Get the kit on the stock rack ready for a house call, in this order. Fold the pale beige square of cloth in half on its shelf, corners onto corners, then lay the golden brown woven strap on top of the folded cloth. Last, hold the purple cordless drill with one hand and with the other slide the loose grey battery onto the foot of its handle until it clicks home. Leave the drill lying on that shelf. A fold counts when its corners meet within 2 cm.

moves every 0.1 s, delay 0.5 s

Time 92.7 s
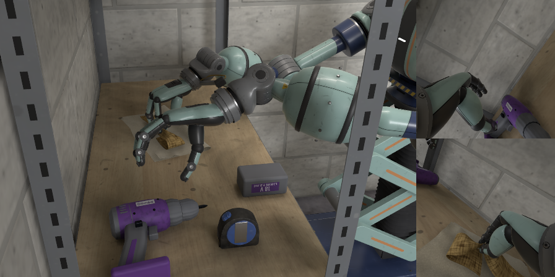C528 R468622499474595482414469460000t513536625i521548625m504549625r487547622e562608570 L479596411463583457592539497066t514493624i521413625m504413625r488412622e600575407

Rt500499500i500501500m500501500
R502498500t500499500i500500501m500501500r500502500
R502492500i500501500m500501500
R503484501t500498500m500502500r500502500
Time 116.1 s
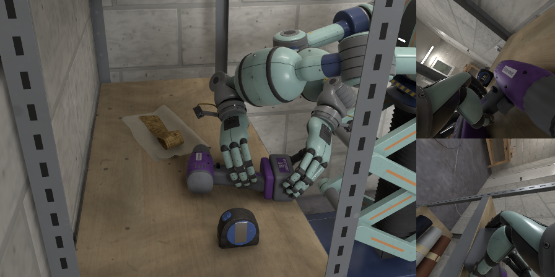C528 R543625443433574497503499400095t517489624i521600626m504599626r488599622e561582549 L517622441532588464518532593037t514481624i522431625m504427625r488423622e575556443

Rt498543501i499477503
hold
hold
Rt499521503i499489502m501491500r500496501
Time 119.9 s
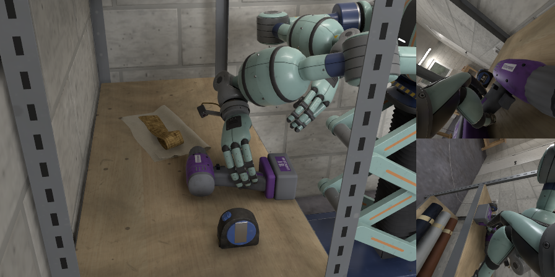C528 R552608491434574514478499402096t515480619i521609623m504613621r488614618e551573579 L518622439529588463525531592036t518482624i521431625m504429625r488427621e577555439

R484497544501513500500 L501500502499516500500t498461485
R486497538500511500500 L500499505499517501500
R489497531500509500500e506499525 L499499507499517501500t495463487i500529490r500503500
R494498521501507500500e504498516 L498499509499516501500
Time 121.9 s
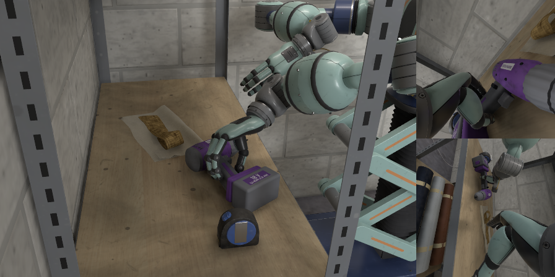C528 R537605531446574539441500419096t515480619i521609623m504613621r488614618e554572609 L507622446485588455590531532036t514481624i519431625m504429625r488427622e590551420

L502498501500503500500
L501498502500507500500
L497498501500510501500
L489498498499511501500
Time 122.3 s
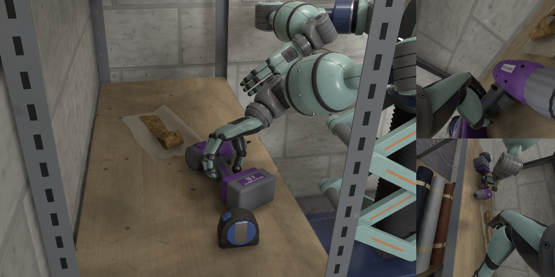C528 R537605531446574539441500419096t515480619i521609623m504613621r488614618e554572609 L506622445485588455590531530036t513481624i519431625m504429625r488427622e590551419

L481499494499510500500
L475498490500507500500
L470497487500505501500t502460486i501522492m500509497r500505499e489506511
L467497486
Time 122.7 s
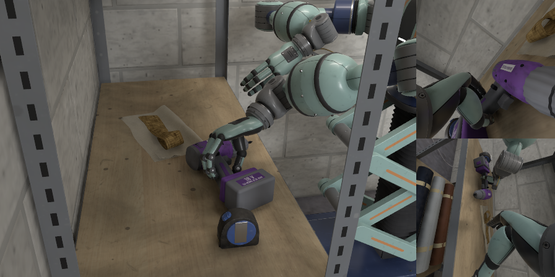C528 R538605531446574539441500419096t515480619i521609623m504613621r488614618e554572610 L505622446481588457592531523036t513481624i519431625m504429625r488427622e592551417

L465496486
L464496484t506459486i501520493
L464496483e478515525
L464496482500499501500e476516530
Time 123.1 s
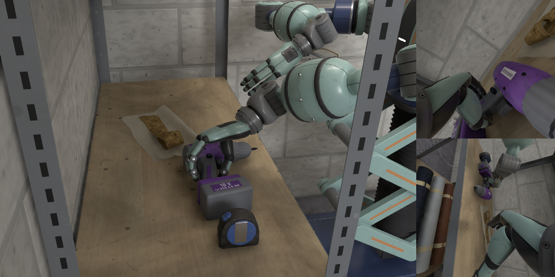C528 R538605531446574539441500419096t515480619i521609623m504613621r488614618e554572610 L494623442476588459594531512036t509483624i519434624m504430625r488426622e591553418

L467496479500500501500t507459486
L473496473500502501500
L486496466500504501500
L500496461500505501500
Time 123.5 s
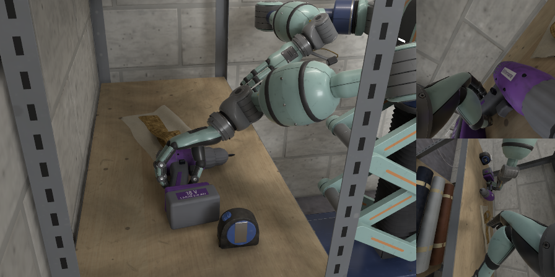C528 R537605531446574539441500419096t515480619i521609623m504613621r488614618e554572610 L478623435476588459594531512036t510483624i522434625m504430625r488426622e585556424

L509497459499505501500
L512498459499504501500
L512499462e502510495
L512499466500501500500
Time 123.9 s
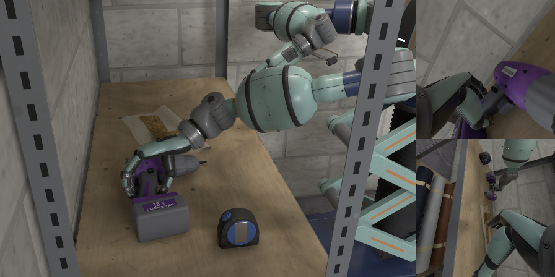C528 R537606531446575539441500419096t515480619i521609623m504613621r488614618e554572610 L465622424476588460595530510036t513482624i522433625m504430625r488427622e581561430

L510499470
L509500472
L507500477500498501500
L505500481500497501500t504460485i498522492
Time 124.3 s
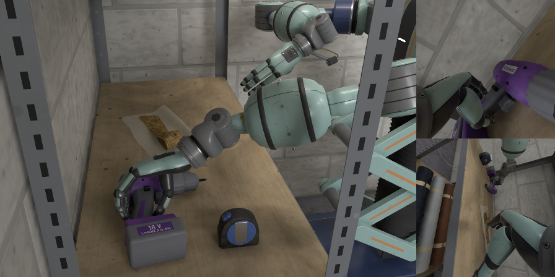C528 R538605531446574539441500419096t515480619i521609623m504613621r488614618e554572610 L467622407473588461595531504036t514482624i522432625m504430625r488427622e585563423

L504500489500497500500
hold
L506499502
hold
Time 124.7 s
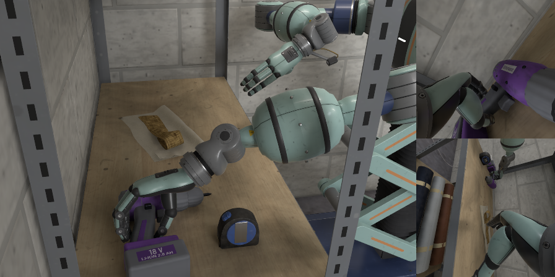C528 R538605531446574539441500419096t515480619i521609623m504613621r488614618e554572610 L469622394474588461595531505036t514482624i522432625m504430625r488427622e586565421

hold
L505500502t502479496i500512497m500505499r500503499
Lt500501500i500501500m500501500r500501500
Li500499500m500499500r500499500
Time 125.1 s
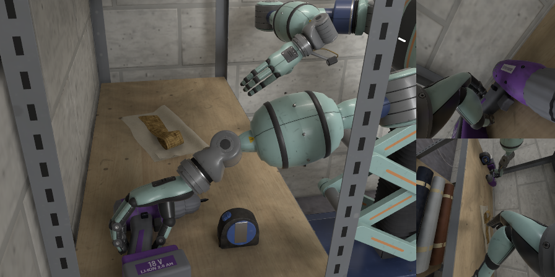C528 R538605531446574539441500419096t515480619i521609623m504613621r488614618e554572610 L469623391476589461595530508036t514481624i521431625m504429625r488426622e585567422

hold
L506500502500500501500t500499500i500499500m500499500r500499500
L506499503t500500499i500499500m500499500r500498500
Lt500504500i500495500m500495500r500495500
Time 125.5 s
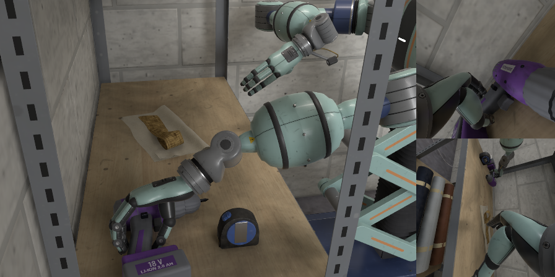C528 R538605531446574539441500419096t515480619i521609623m504613621r488614618e554572610 L469623391475589461595530507038t514482624i521431625m504429625r488426622e585567423

Lt501506500i500490500m500492500r500492500
Lt501507501i500489500m500489500r500490500
Li500491500
Lm500496500r500497500
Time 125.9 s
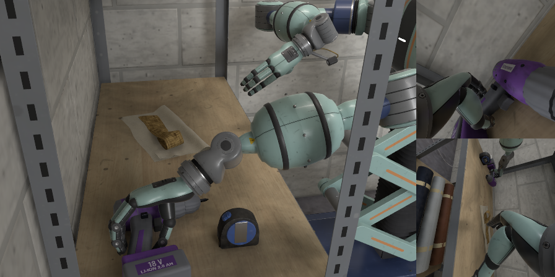C528 R538605531446574539441500419096t515480619i521609623m504613621r488614618e554572610 L469623391475588461595530508041t514484624i521429626m504427625r488425622e585568422

Lt501500500
L506495504r500501500
L508490506t500499500
L509483508
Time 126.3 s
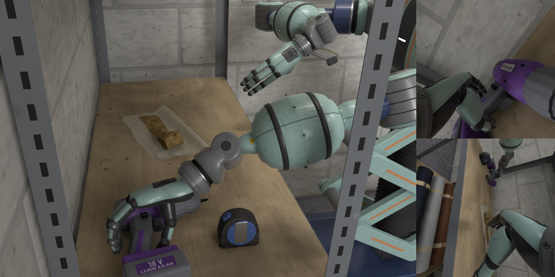C528 R538605531446574539441500419096t515480619i521609623m504613621r488614618e554572610 L468623391475588461595531508059t515491624i521418626m504416625r488414622e585567422

L510477510e501489501
L511475512e502487500
L512474514e502493497
L514474517500499500500
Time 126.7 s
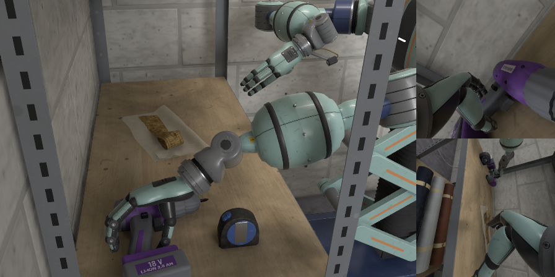C528 R538605531446574539441500419096t515480619i521609623m504613621r488614618e554572610 L469622391475588461595531507061t515491624i521416626m504415625r488414622e586566422

L517475520500498500500
L519475524500497500500
L523477529500496500500
L526478532500496500500
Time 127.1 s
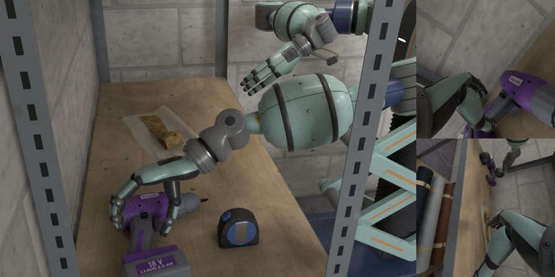C528 R538605531446574539441500419096t515480619i521609623m504613621r488614618e554572610 L471611395474588460595531507060t515491624i521416626m504415625r488415622e590558417

L527479533500495499500e502485503
L527479532500495499500e500485505
L525480531500496499500e499487506
L522483527501496499500
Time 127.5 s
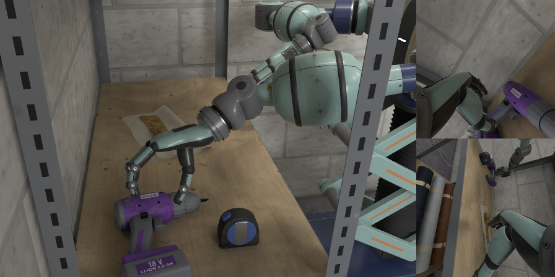C528 R538605531446574539441500419096t515480619i521609623m504613621r488614618e554572610 L479601405475588459594532511060t515491624i521416626m504415625r488415622e597551412

L518487522501497499500
L513491515500498499500
L507495507
hold
